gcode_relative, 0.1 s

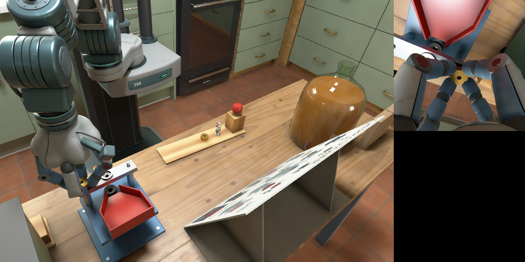R 532 -338 904, 0 0 -100, -37 -93 0, 19, tips 0 -19 157, 19 0 156, 0 19 157, -19 0 157. Base. Camera 931 -387 1354, -57 49 -66, 62 78 5

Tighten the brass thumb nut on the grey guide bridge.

G91 G1 X0.0 Y0.0 Z0.0 A0.1 B0.1 C-5.0 S3.8
